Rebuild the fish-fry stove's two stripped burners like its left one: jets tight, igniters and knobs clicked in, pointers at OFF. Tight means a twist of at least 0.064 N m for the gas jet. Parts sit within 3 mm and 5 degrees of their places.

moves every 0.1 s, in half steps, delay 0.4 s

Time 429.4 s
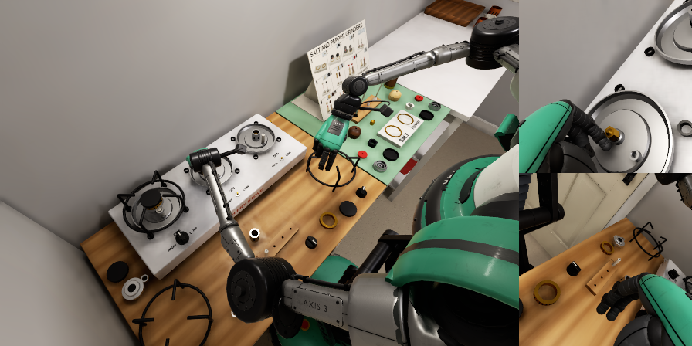C555 R556657371500600501450501413040t515519625i524574626m507575626r490540566l479539559e643581403 L462676372501600500543500410016t515477624i515435625m506456574r490460566l478461559e505620272

L526500507500492500500
L524500497500492500500i501502500
L520500488500492500500i501503499
L514500482500492500500i501505499
L506500480500492500500i500504499
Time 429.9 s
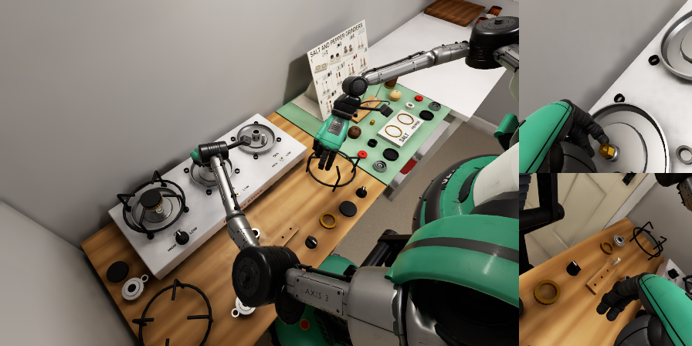C555 R556657372500600501450501413040t515519625i524574626m507575626r490541566l479539559e643581403 L466676377500600500551500414020t515477624i514426626m506456574r490460566l478461559e507620276

L499500479500492500500i500504499
L491500482500492500500
L483500485500492500500i499502500
L478500491500492500500
L476502499498492499500i498498501
